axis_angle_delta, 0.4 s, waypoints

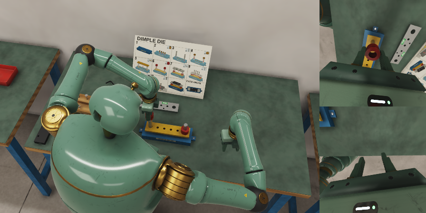R 406 -343 170, 0 0 -100, 51 -86 0, 49. L 402 67 159, -1 1 -100, 95 33 -1, 39. Base. Camera -340 -391 1352, 54 29 -79, 48 -88 0

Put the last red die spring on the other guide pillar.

right position: 0.0 0.1 0.1; rotation: 0.89 -0.46 0.03 0.1
left position: 0.2 -0.2 -0.7; rotation: -0.22 -0.66 -0.71 1.0; gripper: 2.9
base: 0.0 0.0 0.0
